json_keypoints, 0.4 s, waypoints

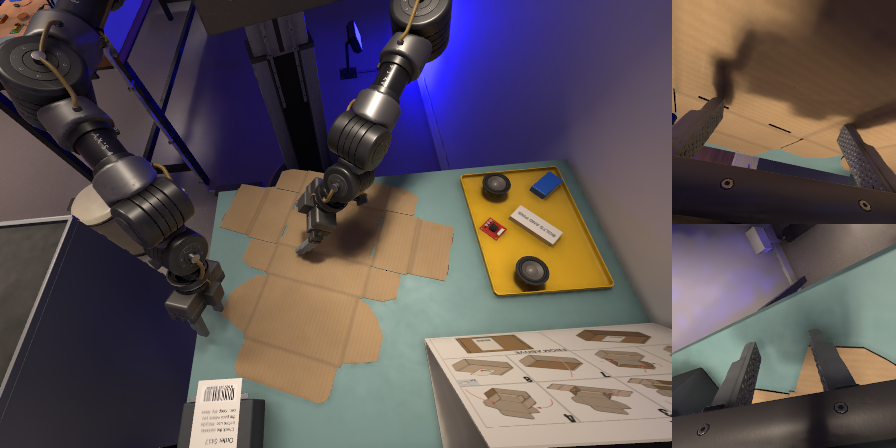R 698 -341 874, 28 -18 -94, -81 49 -33, 48. L 554 -108 870, -18 -55 -82, 96 -27 -3, 110. Base. Camera 944 -91 1522, -49 8 -87, 31 95 -9
{"right": {"points": [663.5, -319.5, 986.8, 725.0, -357.0, 885.0, 670.1, -324.1, 862.3]}, "left": {"points": [575.7, -42.7, 968.7, 616.8, -125.4, 868.3, 491.5, -90.8, 872.6]}, "base": [0.0, 0.0, 0.000]}

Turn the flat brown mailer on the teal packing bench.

{"right": {"points": [707.1, -302.6, 984.1, 776.6, -325.1, 883.0, 716.0, -305.5, 859.8]}, "left": {"points": [576.1, -43.2, 966.6, 615.9, -125.7, 865.4, 490.8, -90.8, 871.2]}}
